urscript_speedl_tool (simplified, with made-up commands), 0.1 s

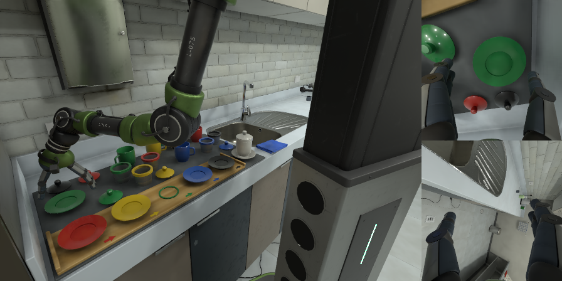R 509 229 1046, 17 52 84, 11 -85 51, 126, tips 0 -75 146, 12 74 147, -12 74 147. L -477 412 570, 2 100 0, -91 1 -41, 126, tips 0 75 146, 12 -74 147, -12 -74 147. Base. Camera 482, 0 39 92, 100 1 0

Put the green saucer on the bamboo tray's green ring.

right: speedl(in_tool([0.000, 0.000, 0.000, 0.00, 0.00, 0.00]), a=5)
right: rq_move(0)
right: set_thumb([0.000, 0.000, 0.000])
right: set_index([0.000, 0.000, 0.000])
right: set_middle([0.000, 0.000, 0.000])
left: speedl(in_tool([0.002, 0.008, 0.009, 0.03, -0.01, 0.04]), a=5)
left: rq_move(0)
left: set_thumb([0.000, 0.000, 0.000])
left: set_index([0.000, 0.000, 0.000])
left: set_middle([0.000, 0.000, 0.000])
set_base([0.000, 0.000, 0.00])
